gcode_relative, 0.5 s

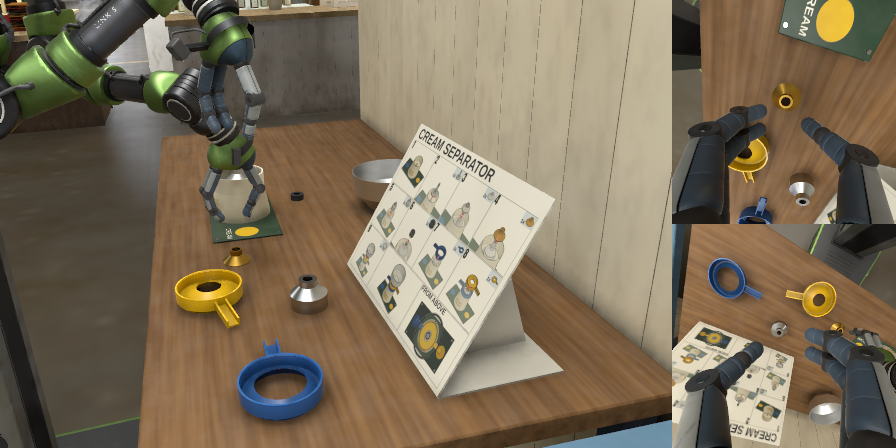R 370 -311 332, 0 0 -100, -46 89 0, 45, tips 0 -32 146, 12 31 147, -12 30 146. L 386 -64 106, -8 0 -100, 99 10 -8, 37, tips 0 28 145, 12 -27 146, -12 -27 146. Base. Camera 245 -1206 545, 27 88 -39, 95 -31 -4

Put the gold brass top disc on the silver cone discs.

T1 G91 G1 X0.0 Y0.0 Z0.0 A0.0 B0.0 C0.0 S45.0
T2 G91 G1 X0.0 Y0.0 Z-32.9 A0.0 B0.0 C0.0 S37.8
